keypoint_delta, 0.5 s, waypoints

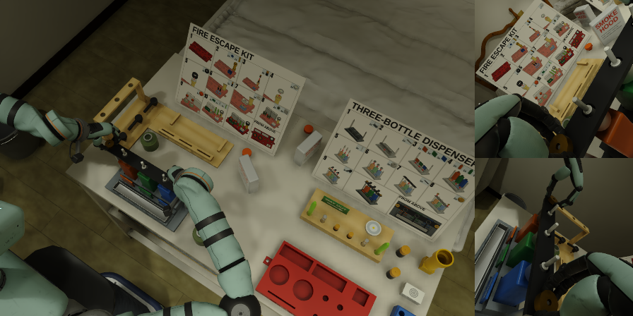R -161 1010 423, 1 100 -1, -52 1 86, 18, tips 12 23 104, 21 53 105, 5 55 105. L -374 1009 560, -1 100 0, -76 0 -66, 18, tips 14 -22 104, 20 -52 105, 5 -54 105. Base. Camera 1192, 0 89 45, 100 0 0

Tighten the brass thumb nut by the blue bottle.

R501499500468501513529500489t502519493i498489496m500492497 L498500501506500531493501468t498483494i498510496m500511495 B500501500
